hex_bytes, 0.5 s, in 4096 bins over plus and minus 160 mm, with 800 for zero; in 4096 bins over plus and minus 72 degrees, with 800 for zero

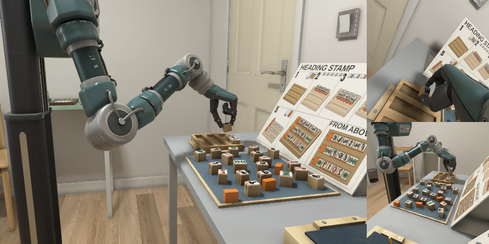R 141 190 921, 16 99 5, 97 -16 19, 11, tips 15 28 124, 15 63 125, 7 46 62, -10 43 56, -22 42 51. Base. Camera 263, 0 20 98, 100 0 0

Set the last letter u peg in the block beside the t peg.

8097E89047FC8117F3FFF800800800800800800800800800800800800800800800800800800
